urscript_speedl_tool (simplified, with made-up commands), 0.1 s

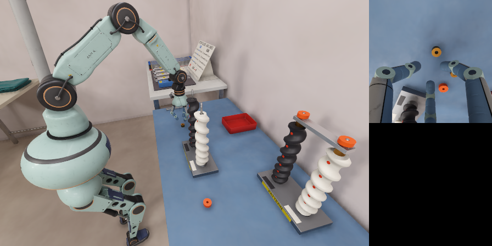R -54 536 861, 0 100 -3, 99 0 16, 39, tips 0 -28 146, 24 14 146, -24 14 147. Base. Camera 619, -4 56 83, 100 7 0

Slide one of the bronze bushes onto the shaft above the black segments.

speedl(in_tool([0.067, 0.012, 0.099, 0.01, 0.07, 0.05]), a=5)
rq_move(184)
set_thumb([0.000, 0.000, 0.000])
set_index([0.000, 0.000, 0.000])
set_middle([0.000, 0.000, 0.000])
set_base([0.000, 0.000, 0.00])
